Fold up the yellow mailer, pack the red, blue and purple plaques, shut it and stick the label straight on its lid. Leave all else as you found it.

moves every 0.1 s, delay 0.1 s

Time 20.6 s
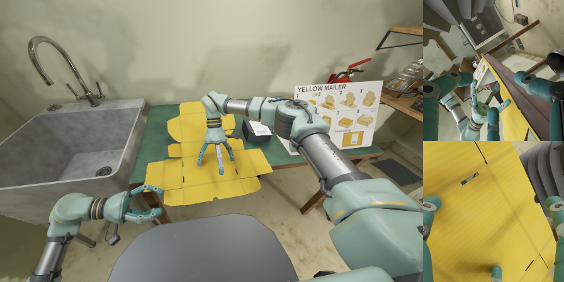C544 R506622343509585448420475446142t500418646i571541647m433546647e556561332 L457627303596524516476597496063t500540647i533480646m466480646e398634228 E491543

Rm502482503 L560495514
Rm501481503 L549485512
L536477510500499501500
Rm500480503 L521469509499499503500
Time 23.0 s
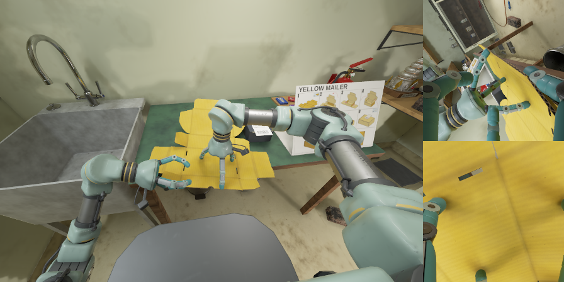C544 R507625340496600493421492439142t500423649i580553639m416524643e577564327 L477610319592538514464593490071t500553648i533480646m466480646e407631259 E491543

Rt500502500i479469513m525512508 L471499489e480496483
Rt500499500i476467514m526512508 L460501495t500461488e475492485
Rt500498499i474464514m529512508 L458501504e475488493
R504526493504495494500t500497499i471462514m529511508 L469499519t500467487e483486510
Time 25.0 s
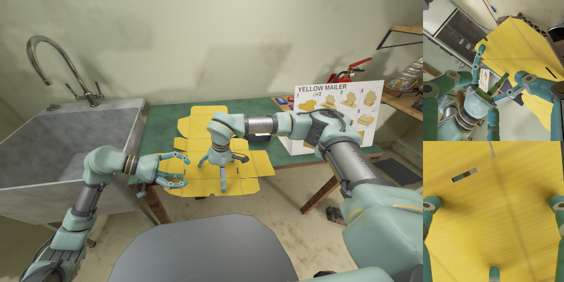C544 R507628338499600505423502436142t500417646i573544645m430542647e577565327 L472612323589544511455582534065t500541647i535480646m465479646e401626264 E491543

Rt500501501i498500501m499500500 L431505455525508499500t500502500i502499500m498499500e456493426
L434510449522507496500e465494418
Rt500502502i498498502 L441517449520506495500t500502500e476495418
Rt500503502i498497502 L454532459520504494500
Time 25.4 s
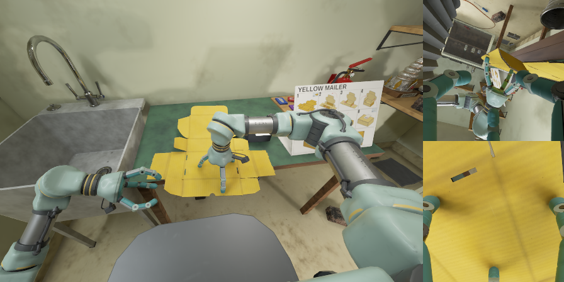C544 R507629338499600505424502436142t500416646i572545645m429542647e578566328 L450614309591539515460569560069t500542646i536479646m463479646e386623242 E491543

Ri498497502 L469546471519502495500
Ri498496501 L483550483517501496500
Rt500504501i498496501 L491544491514500497500
Ri498496501m499500499 L496528496
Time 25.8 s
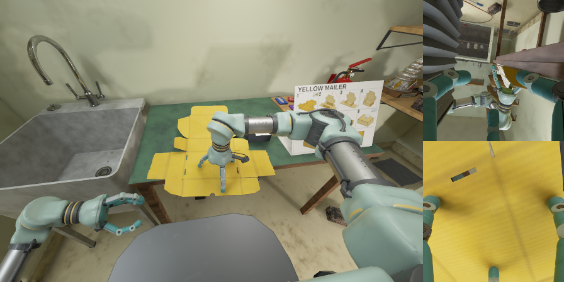C544 R507628339499600505424502436142t500416646i571543646m429541647e577566328 L440627300593530520465558574069t500543646i536479646m463478646e384624221 E491543

Ri498496501 L499514499
Rt500505502
hold
Rm500499501
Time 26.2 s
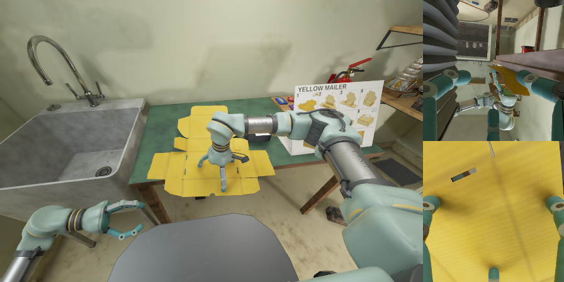C544 R507629339499600504424502436142t500416646i571541646m429542645e577566328 L439632299594527522466554577069t500543646i536479646m463478646e386625217 E491543

Rt500506503
Ri499498502
hold
Rt500507502
hold
Rm500498501
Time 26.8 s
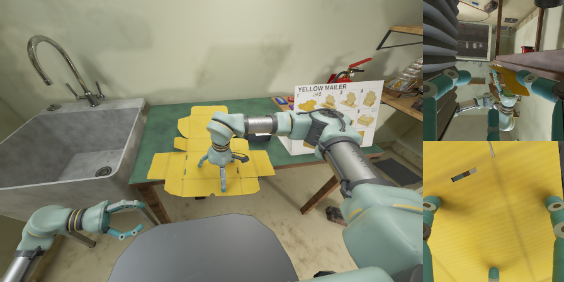C544 R507628339499600505424502436142t500417646i571541647m429542646e577565328 L439632299594528522466554577069t500543646i536479646m463478646e386625217 E491543

Rt500507503i499498500
hold
Rm500497501
Rt500508503 L501499501
R502513497495499499500i499500500 L502491502498500501500
R502513495495497499500 L504480503495500503500t500499500
R501513491495495499500m501497501 L507464506491499506500t500496500i496503500m504503500e488491520
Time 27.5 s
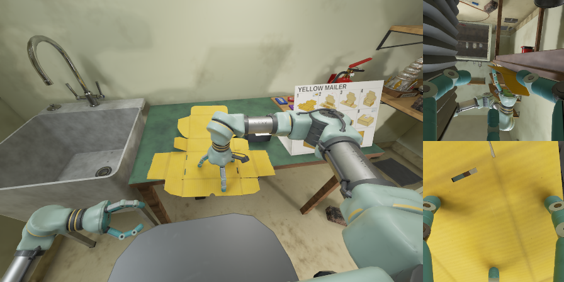C544 R507628339499600505424502435142t500417646i571540647m428542646e577565328 L439632299594528522466554577069t500543646i536479646m463478646e386625217 E491543

R501513486495493499500m502497502 L511449510486499509500t500487497i484509496m516509496e482486535
R500513483495492499500i501500499m504499502 L522446520481497512500t500494499i493504499m508504499e483484556
R500512482495492499500t500511504m505500502 L534453531477494515500t500500501i501499501m499500501e489482578
R500512484i502500499m508502503 L545466543475491517500m494497502e501482595
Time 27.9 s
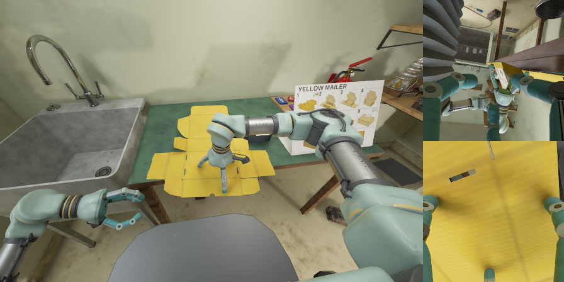C544 R507629336499600505427503431142t500414645i569540647m422535645e577565327 L442619302590539518460561569048t500534645i527484644m473484644e381621226 E491543

Rt500514505m510504503 L550477551475488518500e514480604
R501511490494497498500i502500500m512505504 L549490556476486518500t500501500
Rt500515506m513505504 L545501559478485517500i501500500
Rt500516506m514506504 L537511554482486515500
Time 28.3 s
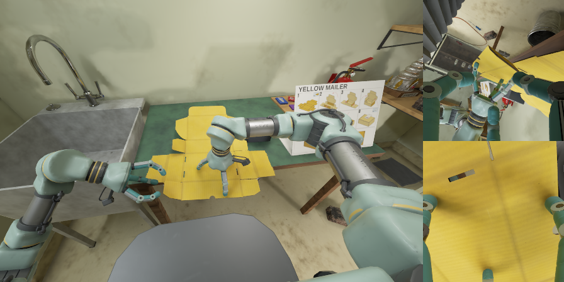C544 R507629334499600506430503429142t500413645i571541646m421534645e577565327 L457611316579560514441567545059t500538647i532481646m468481646e384615257 E491543

Rt500517506m516507504 L528517545486489512500
Rm517508504 L518520531491492508500
Rt500517506m517507504 L510521517
Rt500518506m517506504 L504520506
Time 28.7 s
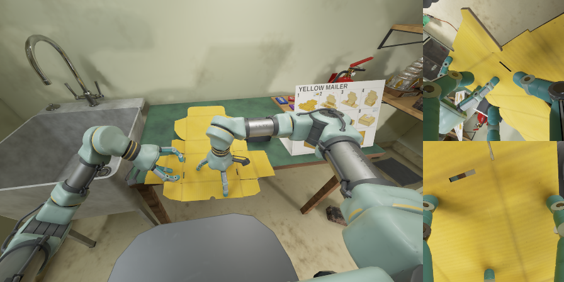C544 R507629333499600505430503429142t500415646i572541646m423537645e577565327 L467616332567573511427564524060t500538647i533481646m468481646e393610276 E491543

Ri499500501m518506504 L501517501
Rt500518506i498500501m519507505 L500511499
Rt500518506m520507504 L500506499
Rt500519506
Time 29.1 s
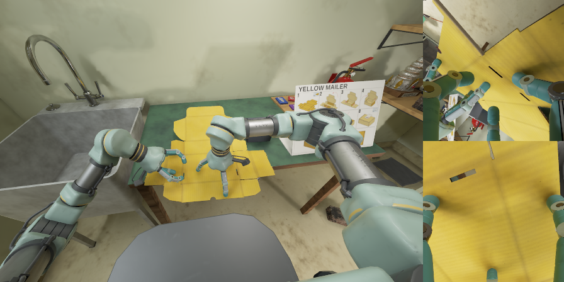C544 R507629334499600505430503429142t500415646i573541646m426541645e577565327 L468622334566574512425563522058t500536646i533481646m468481646e395612276 E491543

Ri497500501m519504504 Lt500504501
Rt500519505m519503504
Rm519502504 Lt500506502
R501512493m519501505 Lt500507502
R501510495490498498500i497499501m519499505 Lt500508502
R500507498485498496500t500519505
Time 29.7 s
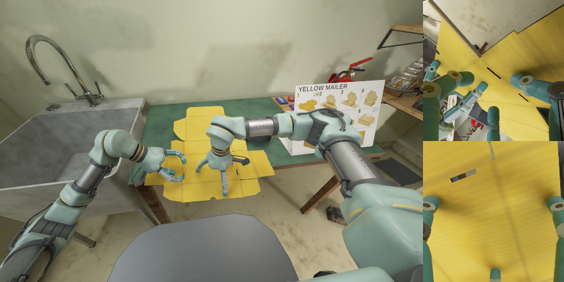C544 R507629334499600505430503429142t500416646i572542647m429545645e577565327 L467622334565575512425562522057t500534645i533481646m468481646e394612276 E491543

R499504501479498494500m519498505 Lt500509502
R499500504474498493500i500499500
R498497505472498492500t500518505i502500499m519496505 Lt500510502
R498493505472497493500m518494506 Lt500510503
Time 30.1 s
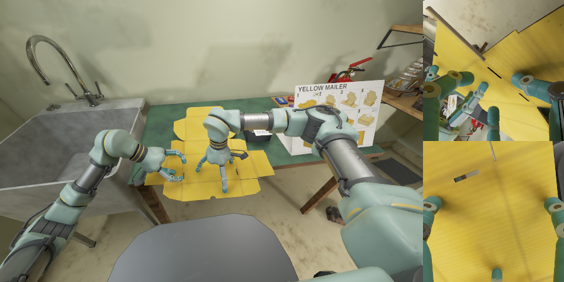C544 R507627335504600491429496430142t500419647i569541647m430548645e573563328 L467622334565575512425562522058t500535646i533481646m468481646e394612277 E491543

R498490504475498495500m517492506 Lt500511503
R499487504480501497500t500513504m512491505
R502489507486507499500t500509502m504493502 Lt500512502
R505490512492513500500t500503501m489497498 Lt500513502
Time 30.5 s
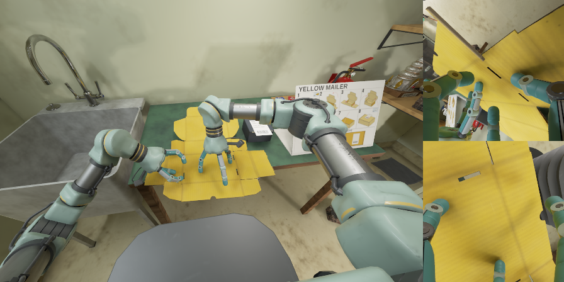C544 R507623337511594466429484432132t500429650i571541646m446543651e565559330 L468622334565575512425562522057t500535646i533481646m468481646e395611276 E491543

R508494514496516500500t500489497m484499496 Lt500514502
R507497512498514500500t500486496m485501496
R505502508499510500500t500488496 Lt500514502
R502506504 Lt500514502
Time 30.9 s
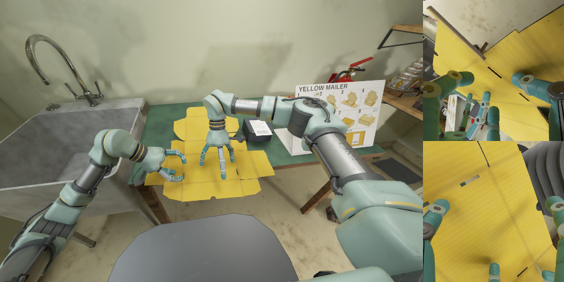C544 R508621340505591459419479445141t500424649i571541646m433540648e565559330 L468622334565575512425562522058t500536646i533481646m468481646e394611276 E491543

R501513501 Lt500515502
R500517500
R500517499
R501519499m498499499 L500502499t500515502
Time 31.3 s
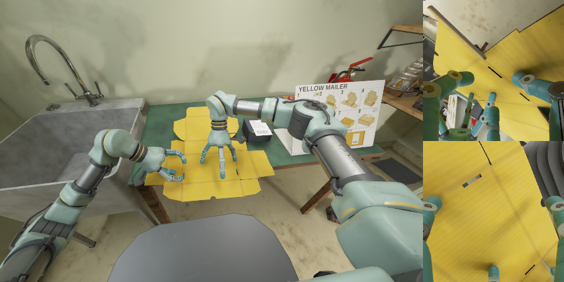C544 R508623342503591458417479449142t500418647i571541646m431541647e566561330 L468622334565575512425562522059t500537646i533481646m468481646e395611276 E491543

R501519499t500499500 L499494500
R501519499m496498499 L495485498498500498500t500514502
R502519497497496501500 L487473490497498494500
R502519495496494501500m494497499 L477466479495496488500t500505500
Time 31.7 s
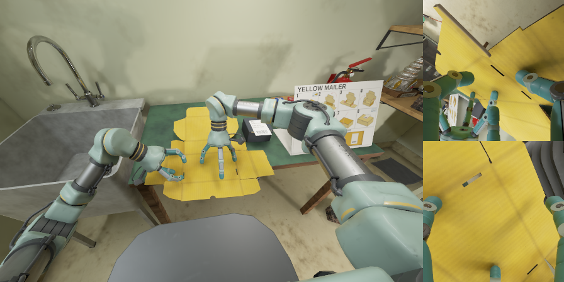C544 R508624343503592461416481450142t500418647i571541646m433543647e566561331 L467620335566574512425563522064t500545648i533481646m468481646e394611278 E491543

R502519493496491501500m493497499 L467468463492493479500t500492499e481517457
R502519491495490500500 L459477449489492472500t500488498e483531433
R501519490495490500500m495498500 L458493438487491467500t500490499e491543412
R501519490494490499500 L461510436488492466500e501545402
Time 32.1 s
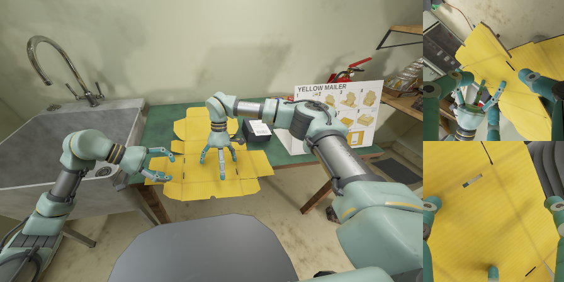C544 R508624342503593463418481446142t500418647i571541646m428540646e567561330 L458610325578561511438577512063t500544647i533481646m468481646e388614267 E491543

R501519492494492499500 L472531445490494470500t500498500
Rm503498502 L483547459493496476500
Rt500503501m506497503 L493551475496497483500
R502518496t500504502m508496504 L499546487499499490500
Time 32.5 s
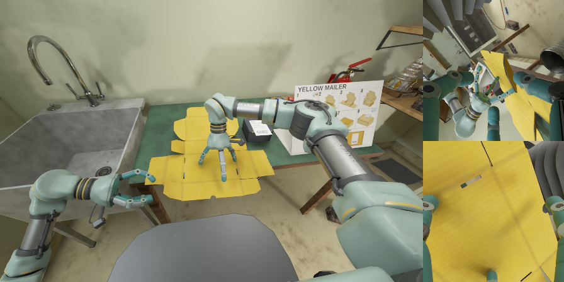C544 R508624341505593463420482442142t500415645i571541646m421543644e567561331 L449616307594533512467594498060t500539647i533481646m468481646e390628237 E491543

Rt500505502m510494504 L502530494500499495500
Rt500506502m511493505
Rt500507503m512491506
Rt500508503m512489506 L501501501
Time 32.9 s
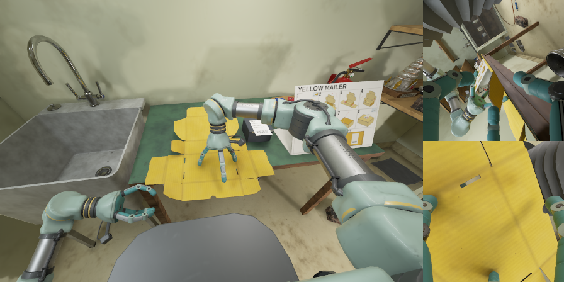C544 R508624340506593463420483442142t500414645i571541646m423546643e567561331 L448628303596524513476597497060t500539647i533481646m468481646e394631228 E491543

Rt500509504m513488507
Rt500510504m513486507
R502517499494497501500t500511504m513485507
R503517501495499501500t500512504m514483507
R503518504497502501500t500513504m515482507
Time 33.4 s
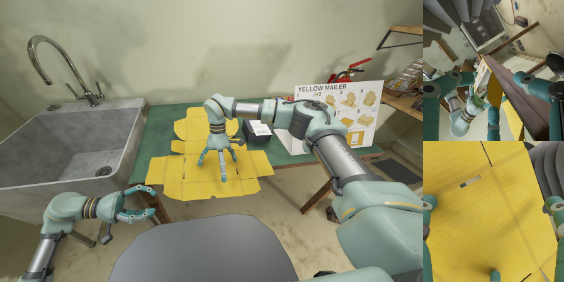C544 R508624340506593463420483442142t500414645i571541646m425547644e566561331 L448628303596524513476597497060t500539647i533481646m468481646e394631228 E491543

R504518508500506502500t500514505m516481508
R505518507504506502500t500514505m514481507 L501499501
R505518503508504502500m510479506
R505518499512500502500m506478505
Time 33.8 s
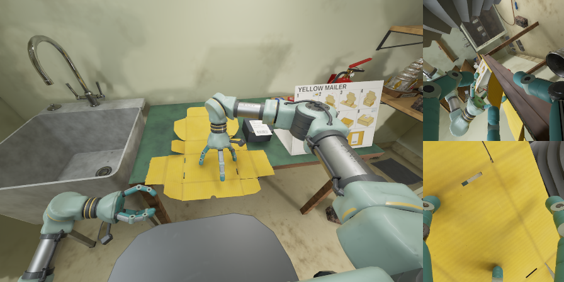C544 R508624343503594467417485447142t500418646i571541646m435547647e568562331 L448628303596524513476597497060t500539647i533481646m468481646e394631228 E491543

R504517496515498502500m503478504
R504516495514497502500m502478503
R503514495511498501500m501478503
R503513495506498500500t500507502m501481502
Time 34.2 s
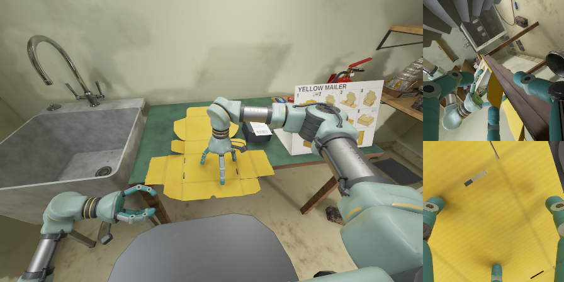C544 R508626342501599486417493445142t500421648i571541646m436543648e574563329 L448628303596524513476597497060t500539647i533481646m468481646e394631228 E491543

R503511494502498500500t500506502m500483502
R503510493499497499500t500506502m500485501
R502509491497496499500t500506502m501488501
R502509490497495499500t500506502m501490501
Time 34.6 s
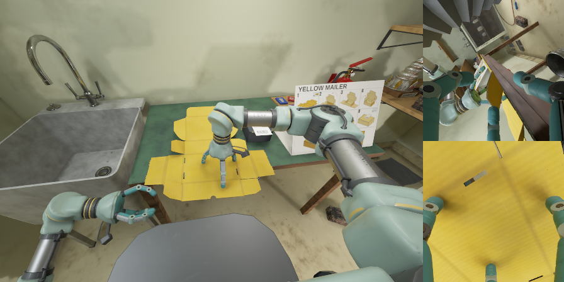C544 R509627341500600495419497442142t500420647i571541646m430534648e577563328 L448628302596524513476597497060t500539647i533481646m468481646e394631227 E491543

R502508489496496499500t500506502m502492501
R502508490496497498500m503495502
Rm505499503
Rm507502503
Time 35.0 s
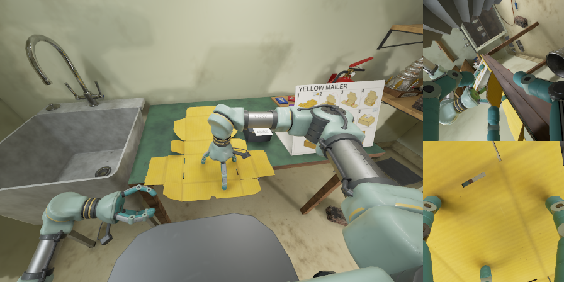C544 R509627338500600495422497438142t500417646i571541646m424527646e577563327 L448628302596524513476597497060t500539647i533481646m468481646e394631226 E491543

Rm508504503
Rm509506503
Rm509507503
R502508494496499499500m510509502
R502507492496498499500m510510502
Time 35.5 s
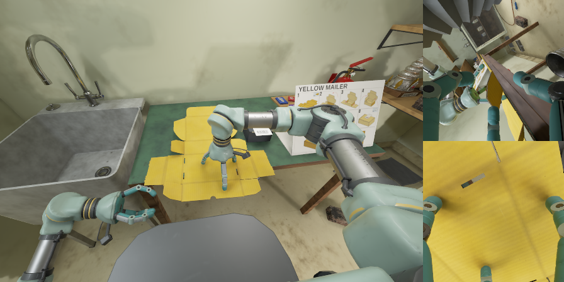C544 R509627338500600495422497438142t500418647i571541646m424530647e577563327 L448628302596524513476597497060t500539647i533481646m468481646e394631226 E491543

R502506490496497499500m510509502
R502505489496496499500m509507502
R502504489496496499500m508507501
Rm508507500
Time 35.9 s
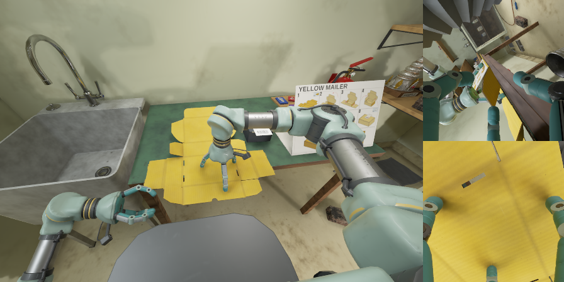C544 R509627337501600495423497436142t500420647i571541646m429538647e577563327 L448628302596524513476597497060t500539647i533481646m468481646e394631226 E491543

Rt500505502m506507500
Rt500504501
hold
Rt500504501m503502501
Rm503501501
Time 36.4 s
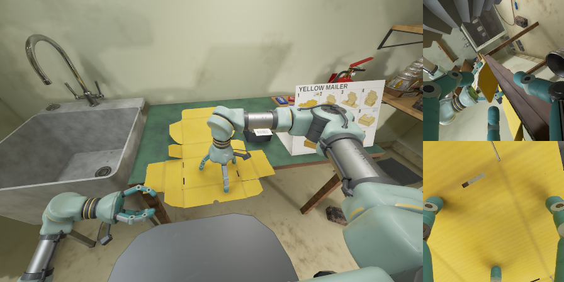C544 R509627336501600494425497434142t500420647i571541646m432545647e577562327 L448628302596524513476597497060t500539647i533481646m468481646e394631226 E491543

R501505497495500499500t500503502m502501501 L503495499
R501506499491500499500m502500500 L507488499500500501500
R500507503486501497500t500503501m501500500 L515482500500499501500
R500508506480502496500t500503501m500499500 L525479501500498502500e513507510
R500508509476502496500 L534483502e519511513
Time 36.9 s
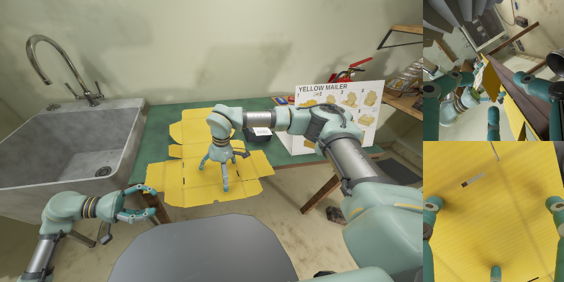C544 R509626336503599489424495435142t500419647i571541646m433544647e576562328 L450625302596525514475597497060t500539647i533481646m468481646e394632227 E491543

R500509509474501496500m499499501 L542490504499499502500e524513514
R501510509473500496500m496495500 L546499506e526514514
R501511509472499496500t500502500m494494500 L547505508e529514512
R501512509472499497500t500501500m492492499 L546507508500500499500
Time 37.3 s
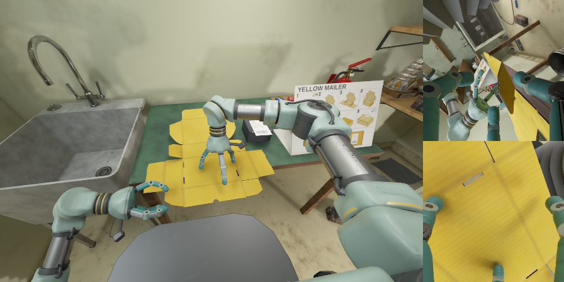C544 R508624339507594467422484440142t500420647i571541646m436547647e567560331 L462622304595527515474596496060t500539647i533481646m468481646e401636232 E491543

R501513509472499497500m490491499 L544506507
R501513508475499498500m489490499 L537498507
R502514507478499500500t500500501m487489499 L527487506
R502515505484499501500m486489498 L516476508500500501500
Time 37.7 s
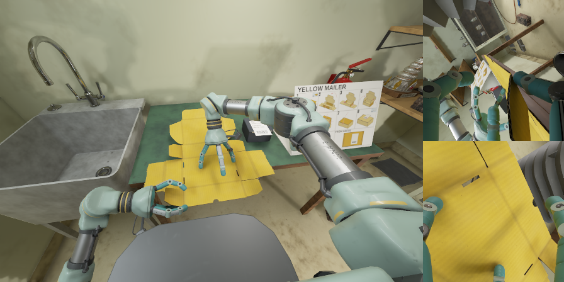C544 R508622342512581443420474446142t500420647i571541646m438548647e553559332 L476624306595526515474597496060t500539647i533481646m468481646e411640236 E491543

Rm484488497 L508470509500500503500
Rt500499500m483488497 L504468515499500505500t500498499
Rm481487496 L501470520499500506500t500497499
Rm480487495 L500474526499500507500t500495499
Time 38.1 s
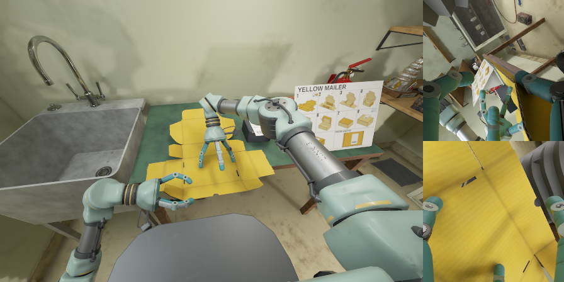C544 R507621343513574434419470450142t500419647i571541646m438547648e544559332 L480615308595528515472596496062t500541647i533481646m468481646e412638244 E491543

Rt500499499m478486494 L499479530499500506500t500494499
R505518499497498504500m478486494 L498484530499500506500t500493499
Rm478486494 L498490527t500492499
Rm478486494 L498495520500499503500t500492499
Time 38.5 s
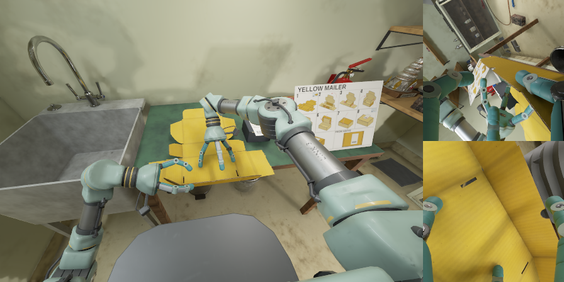C544 R507621343513574434419469450142t500419647i571541646m435546647e545559332 L480608316593535514465594494062t500541647i533481646m468481646e409633258 E491543

Rt500499500m478485494 L499498513
Rt500500501m478485494 L500499507t500494499
Rm478487494
R504519499t500501501m478486493 Lt500496499
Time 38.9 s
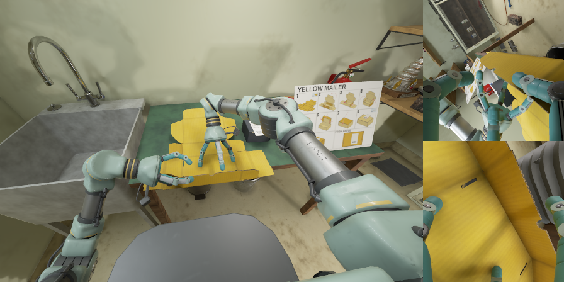C544 R507621343512574434420468450142t500419646i571541646m433545647e545559332 L479607321592538514463593493059t500537646i533481646m468481646e408631263 E491543

Rm477486493
Rm477486492 L500501503t500499499i501499500m499499500
R504520498500499502500m476485491 L500502505t500501500
R505520496503499503500 L499503507
R505520494508499504500m475485491 Lt500501500
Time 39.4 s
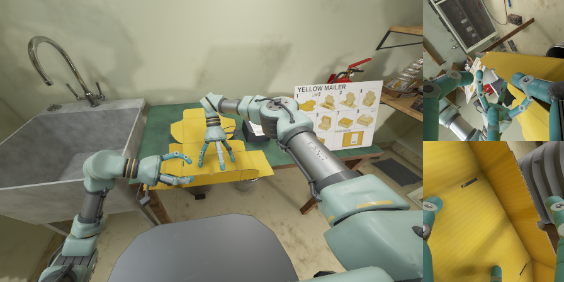C544 R507621343512575435420469449142t500419647i571541646m433544647e545559332 L479607321592538514463593494060t500536646i534481646m467481646e408631263 E491543

R506521493512499504500m475484491 L500503505t500502500m499500500
R506522493515499504500m475484491
R505522493516500504500m475484491 Lt500503501
R505523494516501504500m476484491e534518496 Lt500504501
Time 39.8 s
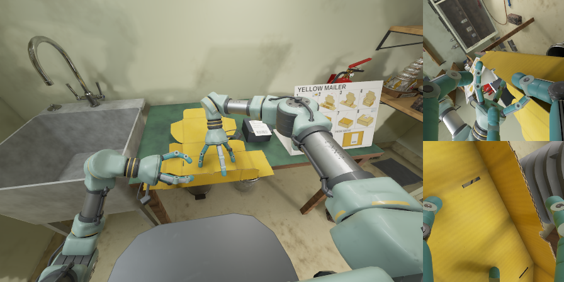C544 R508622341510585448422474442142t500419647i571541646m429542646e556559332 L479607322592538515463593494060t500536646i534480646m466481646e408630263 E491543

R504523494516501503500e530520495 Lt500504501
R504524493516501502500m483486492e525520495
R505523493515501503500m495491498e523517495
R505521493514501505500t500502501m502494502
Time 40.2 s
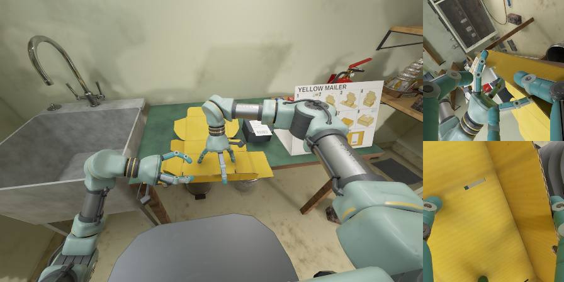C544 R508625339508595470423486437142t500418647i572541646m408531638e567561331 L479608322592538515463593494063t500540647i534480646m466481646e408630263 E491543

R505520494514501505500m507496504
R506520494514500506500i497499502m510497506
R506519494513500506500i497498502m513498507 L500500499500501500500
R506518495510500506500m516498508 L496501494
